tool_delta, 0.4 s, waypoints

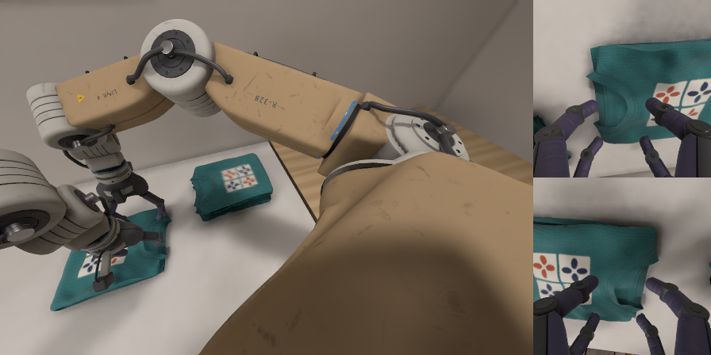R -328 436 223, -2 98 -19, 94 9 34, 56, tips 0 -36 146, 0 36 147. L -306 438 150, -16 97 17, -93 -9 -34, 55, tips 0 36 146, 0 -36 147. Base. Head -54 49. Camera 498, 0 76 65, 100 0 0

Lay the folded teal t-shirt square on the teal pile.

R505498528498501500501t500500500i500500500 L506500527502500500499t500500500i500500500 B500500500
